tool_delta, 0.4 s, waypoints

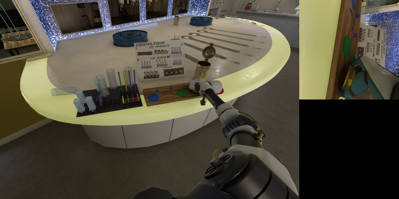R 336 561 736, 39 68 62, -84 0 53, 52, tips 15 1 125, 15 91 126, 6 45 62, -10 43 56, -22 42 51. Base. Head -35 41. Camera 595, 0 67 74, 100 0 0

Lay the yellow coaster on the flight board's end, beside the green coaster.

R501500502500500500484t500511501i501490501m500500500r500500500l501500501 B500500500 E501500
